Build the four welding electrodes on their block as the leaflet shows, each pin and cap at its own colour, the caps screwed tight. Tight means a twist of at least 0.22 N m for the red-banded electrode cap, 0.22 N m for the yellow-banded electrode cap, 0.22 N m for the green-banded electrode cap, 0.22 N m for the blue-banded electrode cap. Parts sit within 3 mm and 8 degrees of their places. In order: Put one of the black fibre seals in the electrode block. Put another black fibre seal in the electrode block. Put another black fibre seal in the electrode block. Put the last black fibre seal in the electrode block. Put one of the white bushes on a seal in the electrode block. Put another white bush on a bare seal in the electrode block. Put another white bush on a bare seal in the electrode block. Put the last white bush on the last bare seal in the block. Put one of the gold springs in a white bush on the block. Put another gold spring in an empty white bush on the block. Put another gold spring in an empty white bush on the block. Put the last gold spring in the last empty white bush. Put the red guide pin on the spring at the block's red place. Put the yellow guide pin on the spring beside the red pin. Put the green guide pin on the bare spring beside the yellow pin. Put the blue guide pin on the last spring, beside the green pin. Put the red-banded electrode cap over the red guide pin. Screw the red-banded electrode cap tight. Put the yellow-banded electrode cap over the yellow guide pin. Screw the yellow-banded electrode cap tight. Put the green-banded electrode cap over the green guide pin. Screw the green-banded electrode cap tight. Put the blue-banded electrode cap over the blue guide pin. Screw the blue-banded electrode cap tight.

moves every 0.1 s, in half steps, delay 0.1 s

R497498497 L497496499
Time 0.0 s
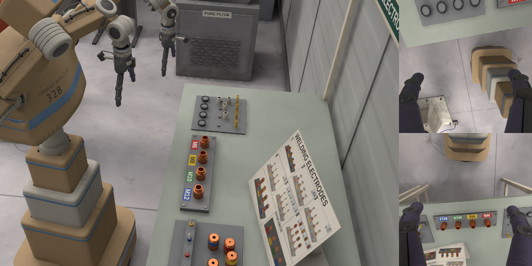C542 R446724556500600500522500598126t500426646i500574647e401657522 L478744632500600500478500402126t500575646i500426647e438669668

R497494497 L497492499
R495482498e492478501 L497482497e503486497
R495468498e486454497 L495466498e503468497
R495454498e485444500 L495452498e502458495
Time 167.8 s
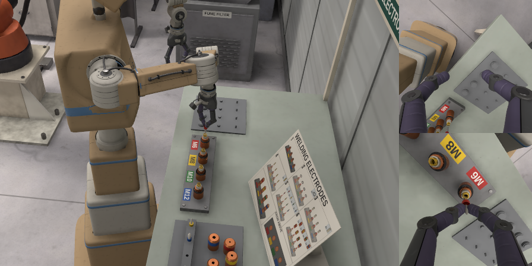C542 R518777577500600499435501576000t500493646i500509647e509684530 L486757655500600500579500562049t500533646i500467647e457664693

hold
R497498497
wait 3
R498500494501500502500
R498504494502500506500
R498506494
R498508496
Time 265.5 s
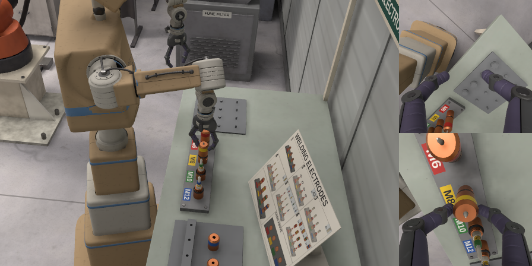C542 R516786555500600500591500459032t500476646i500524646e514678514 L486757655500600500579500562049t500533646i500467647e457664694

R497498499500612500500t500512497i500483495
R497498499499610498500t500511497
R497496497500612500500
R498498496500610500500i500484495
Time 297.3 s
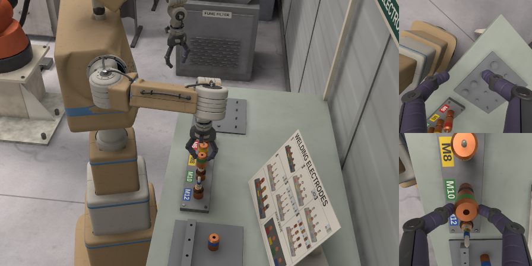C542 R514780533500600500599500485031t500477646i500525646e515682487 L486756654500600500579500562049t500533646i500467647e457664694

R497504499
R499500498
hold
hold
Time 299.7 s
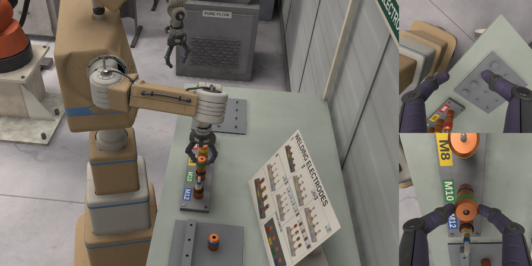C542 R514784532500600500599500484031t500477646i500525646e515685487 L486756655500600500579500562049t500533646i500467647e457664694

R497504499
R499506498
R499504498
R497496499
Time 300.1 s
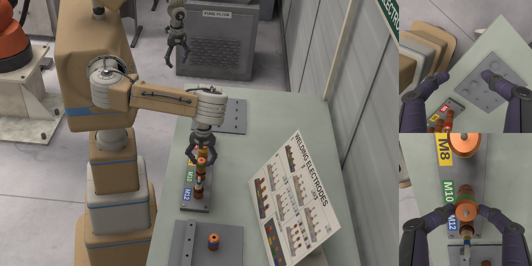C542 R513786532500600500599500484031t500477646i500524646e515686487 L486756655500600500579500562049t500533646i500467647e457664694

hold
hold
hold
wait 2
R499496498500508500500
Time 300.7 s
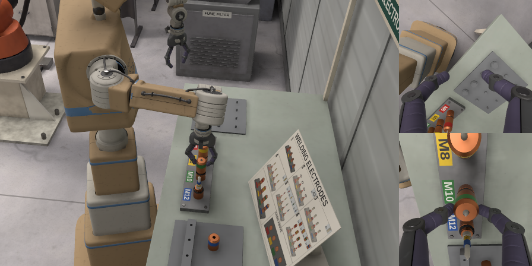C542 R513786532500600500599500484031t500477646i500524646e515686487 L486756654500600500579500562049t500533646i500467647e457664694

R497496499500546500500t500514495i500478492
R498498501502588499500t500511497i500482494
R498498501502608499500t500510497i500484495
R497496499500608500500t500509497i500486495
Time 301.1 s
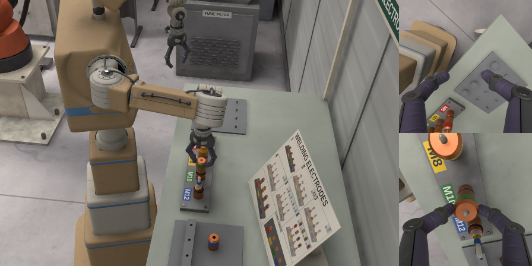C542 R513786532500600500592500461032t500476646i500524646e514688486 L486756655500600500579500562049t500533646i500467647e457664694

R498498501500614500500t500509497i500487496
R498498501499612498500t500508497i500488496
R498496501499612498500t500509497e500508504
R498498501500610500500t500510497i500486496e502492506
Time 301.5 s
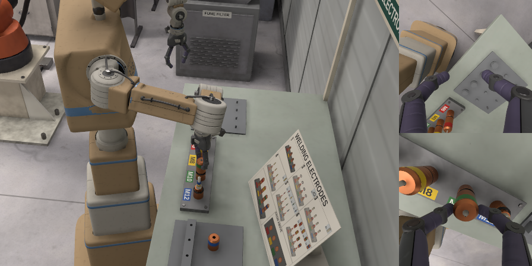C542 R513786532500600500523500403033t500475646i500525646e514692485 L486756655500600500579500562049t500533646i500467647e457664694

R499498498500612500500t500512497i500484495
R499496498500612500500t500512496i500482494e499504498
R499498498500612500500e501498502
R499498498500612500500t500511497i500483495
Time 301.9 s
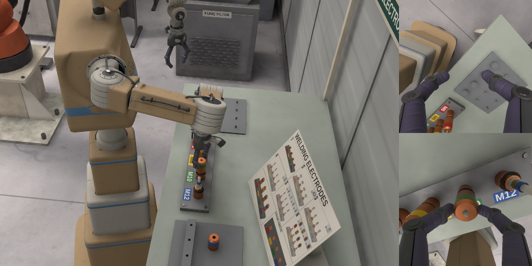C542 R513786533500600500444500417032t500476646i500525646e514692485 L486757655500600500579500562049t500533646i500467647e457664694

R499496498500610500500i500484495e500504504
R499498498500610500500e502494504
R498498496500610500500
R498496496500610500500t500510497i500485495e499504498
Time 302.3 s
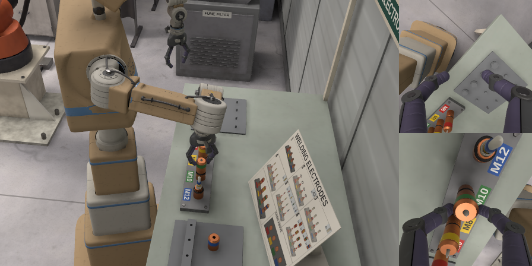C542 R514786533500600500401500487032t500476646i500525646e514691486 L486756655500600500579500562049t500533646i500467647e457664694

R498498496500612500500i500485496e501498502
R498498496500612500500t500509497i500486496
R497496497500610500500t500510497e499504498
R497498497500612500500e502494504
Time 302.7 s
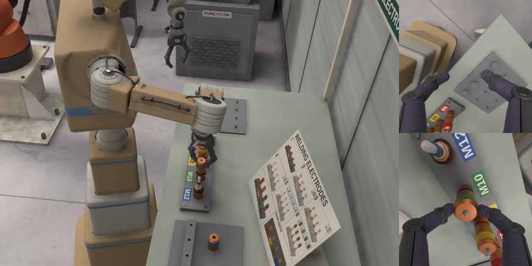C542 R514786533500600500417500556032t500476646i500525646e514692485 L486757655500600500579500562049t500533646i500467647e457664694

R497498497500610500500
R497496497502610499500e498504496
R497498497502612499500e501496502
R497498497500612500500
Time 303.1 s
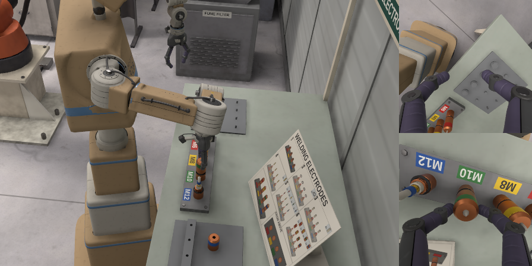C542 R514786532500600500486500599032t500476646i500525646e514692485 L486756655500600500579500562049t500533646i500467647e457664694

R497496497501610502500e498506496
R497498497502614499500e500498500
R496498500500610500500
R496498500500598500500t500507498i500489497
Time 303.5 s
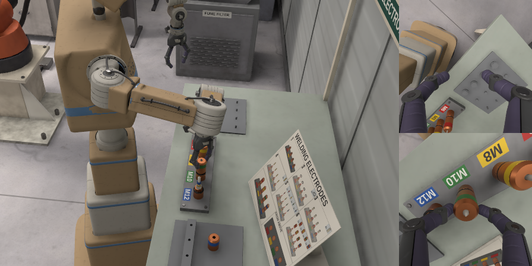C542 R514786532500600500564500577032t500476646i500525646e514692485 L486756655500600500579500562049t500533646i500467647e457664694

R497498499500518500500t500502499i500496499e501500502
R497498499500436500500t500499500i500501500
R498498501500396500500t500497500i500503500
R496498502500386500500t500496500i500504500e504482509
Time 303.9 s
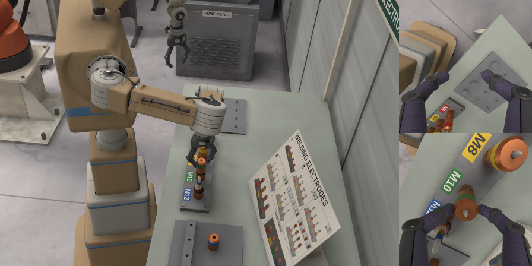C542 R514786532500600500588500548034t500475646i500525646e514692485 L486757654500600500579500562049t500533646i500467647e457664694

R498498501500390500500
R499498498500390500500t500497500
R499496498500390500500t500498500
R497496499500388500500e503480507
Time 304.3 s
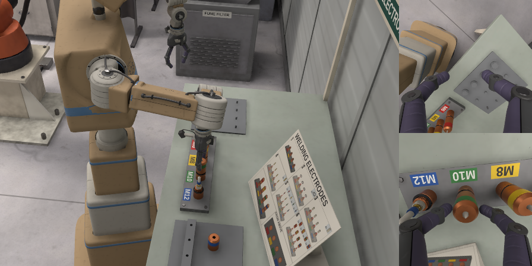C542 R514786532500600500513500599042t500471646i500529646e514689487 L486757655500600500579500562049t500533646i500467647e457664694

R497498499500390500500
R497498499500390500500
R497498499500390500500e502482510
R499496498500390500500
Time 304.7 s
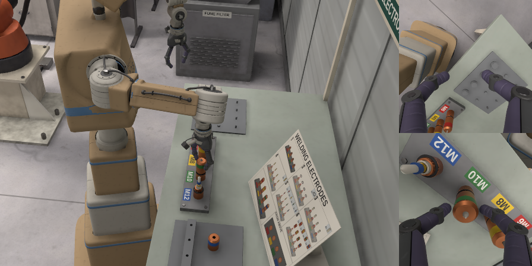C542 R514786532500600500435500576043t500470646i500530646e515685488 L486757655500600500579500562049t500533646i500467647e457664694

R497498499500392500500
R497498499500388500500
R499498498500390500500e500496504 Le500500500
R499496498500388500500
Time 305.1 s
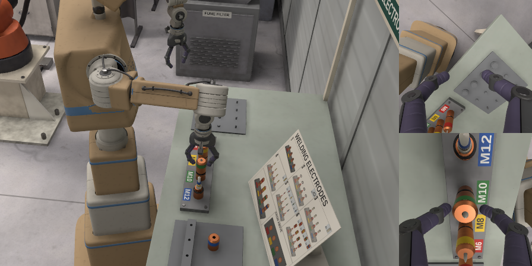C542 R514786532500600500400500503043t500470646i500530646e515682490 L486757655500600500579500562049t500533646i500467647e458664694

R497496497500390500500e501502502
R497498499500390500500
R497498499500388500500e500504500 Le504502498
R499496498500388500500
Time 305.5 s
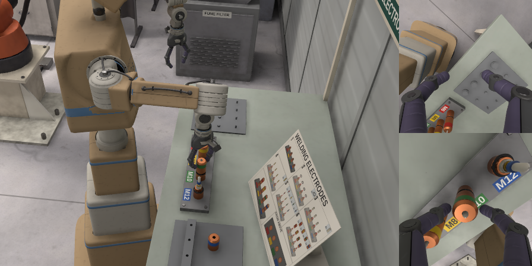C542 R514786532500600500431500428043t500470646i500530646e515681491 L486757655500600500579500562049t500533646i500467647e457664694

R498498496500388500500
R497498499500390500500e499506498 Le502502499
R497498499500390500500
R498498496500388500500e498506496 Le502500499
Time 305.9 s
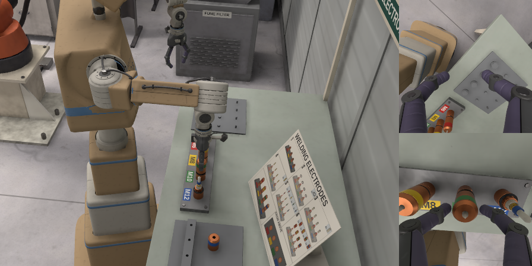C542 R514786532500600500507500400043t500470646i500530646e515681491 L486757655500600500579500562049t500533646i500467647e457664694

R497498499500386500500
R497498499500390500500t500505500i500495500
R499498498500390500500
R497498499500398500500
